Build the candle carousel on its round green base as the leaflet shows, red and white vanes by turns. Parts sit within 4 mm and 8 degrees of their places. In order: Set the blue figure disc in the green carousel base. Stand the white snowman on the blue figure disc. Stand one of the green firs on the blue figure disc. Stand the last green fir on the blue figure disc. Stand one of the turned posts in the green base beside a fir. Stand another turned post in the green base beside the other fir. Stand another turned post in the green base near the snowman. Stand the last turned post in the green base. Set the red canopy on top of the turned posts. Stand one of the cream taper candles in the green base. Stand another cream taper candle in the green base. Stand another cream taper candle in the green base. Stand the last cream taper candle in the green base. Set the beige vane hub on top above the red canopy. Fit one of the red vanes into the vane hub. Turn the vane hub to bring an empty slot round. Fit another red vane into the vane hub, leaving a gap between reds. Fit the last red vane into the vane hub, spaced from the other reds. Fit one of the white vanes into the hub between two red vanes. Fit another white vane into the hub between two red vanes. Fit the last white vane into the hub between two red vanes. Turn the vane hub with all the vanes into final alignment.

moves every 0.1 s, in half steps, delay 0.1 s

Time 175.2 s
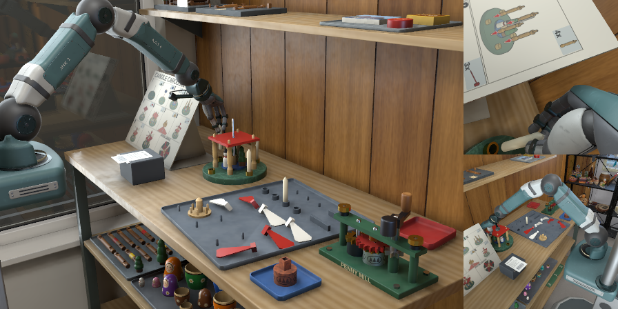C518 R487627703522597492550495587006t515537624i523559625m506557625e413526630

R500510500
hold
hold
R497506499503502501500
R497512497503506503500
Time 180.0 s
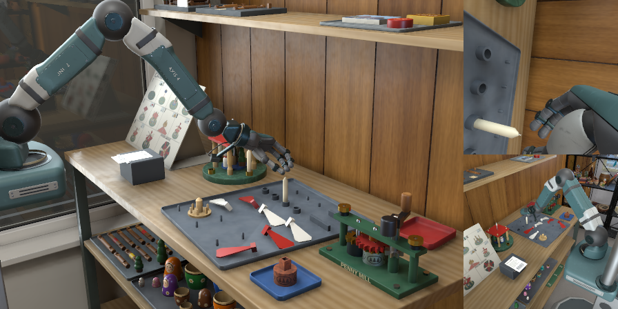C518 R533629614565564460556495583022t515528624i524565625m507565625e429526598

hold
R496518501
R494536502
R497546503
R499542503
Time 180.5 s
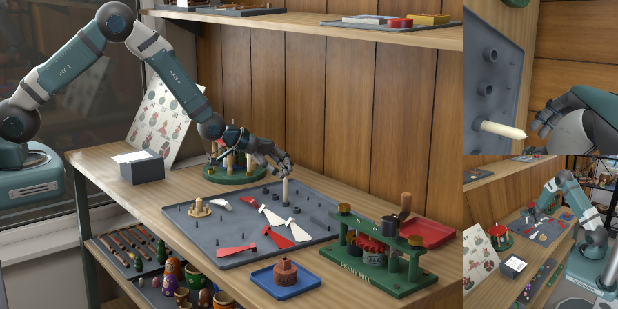C518 R532634615565564460556495583022t515528624i524565625m507565625e432529599

R500526500
hold
R500500500
Rt500505500i500495500m500495500
hold
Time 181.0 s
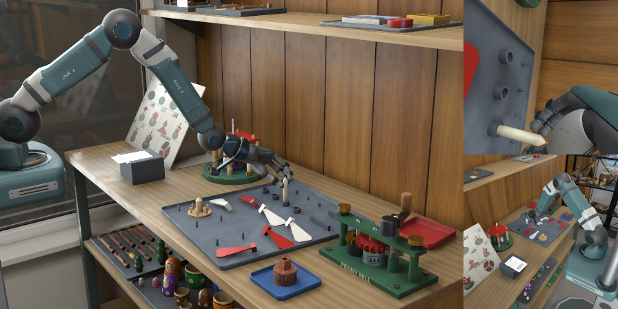C518 R532638615565564460556495583020t515529624i524564625m507565625e433531600

Rt500505500i500495500m500495500
Rt500504500i500495500m500495500
Rt500504500i500495500m500495500
Rt500499500i500495500m500497500
Rt500503499i499499499m500499499
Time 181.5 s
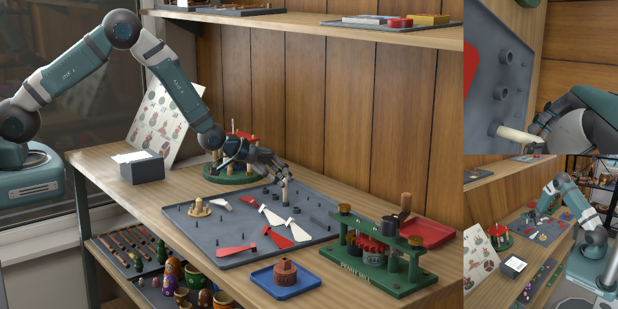C518 R532638615565564460556495583010t515533625i524557626m507558626e433531600

Rt501509497i499498499m500497498
Rt501514495i499497498m499496497
Rt501513496i499495498
Ri499494498m499494498
hold
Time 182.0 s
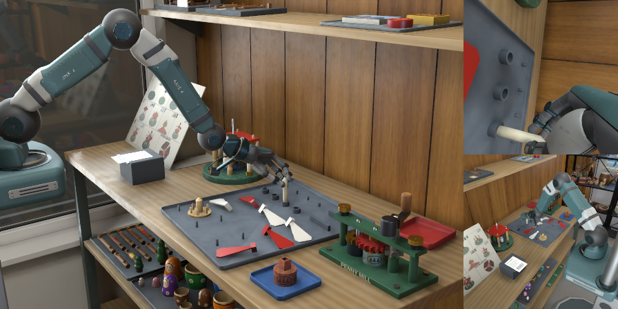C518 R532638615565564460556495583008t516535624i524558625m506558625e433531600

hold
R500482500
R497462503
R484442516500496500500
R467434534500492500500
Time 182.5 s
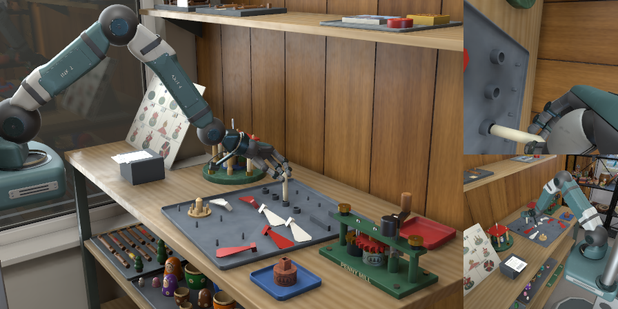C518 R531632616566564461555495583008t516535624i524557625m506558626e430527599

R442444561501488502500
R422462582501484504500
R410478592501480504500
R409486595503480503500
R408490597504478505500
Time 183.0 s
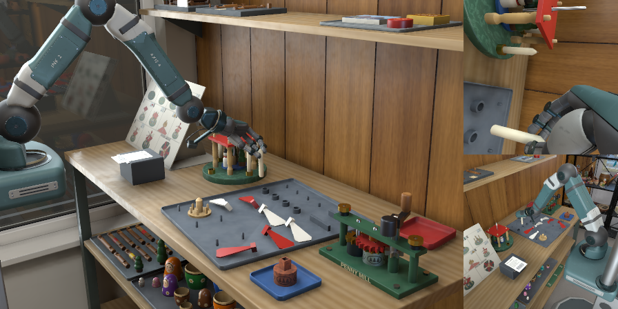C518 R511622636569566471542495590008t516535624i524557625m506558626e416516605

R408490597502478506500
R406490598501476504500
R406490598501476504500
R408494599502476506500
R413500595502476506500
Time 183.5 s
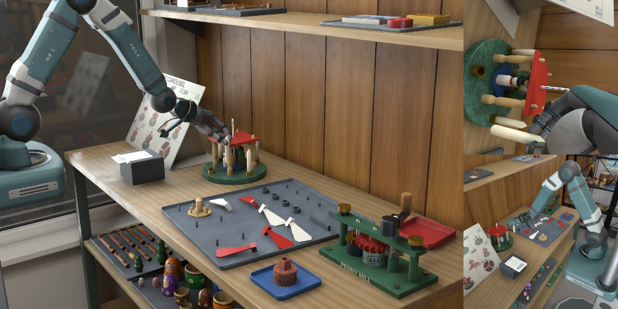C518 R488619661571569487523495597008t516535624i524557625m506558626e404510611

R431522573501482504500
R455540550501488502500
R485548532501494502500
R505542522t500511497m500494497
R508524512
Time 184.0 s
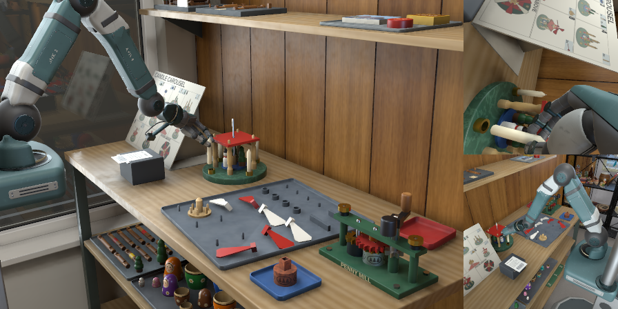C518 R479628673571570494514495599008t515535624i524557625m506558626e406514618

hold
hold
hold
R498502501498496494500
R496504501495494491500
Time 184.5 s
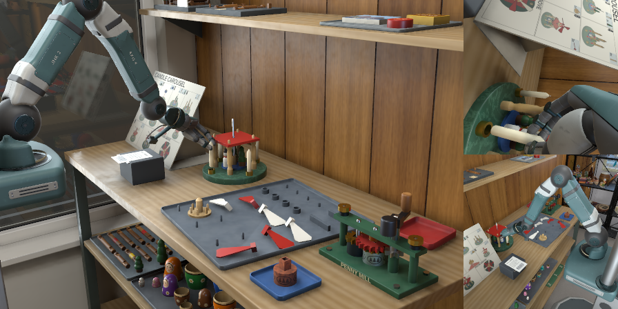C518 R479629674572569494513495599008t515535624i524557625m506558625e407515619

R498502501496494493500
hold
hold
hold
R495504497
R492506496
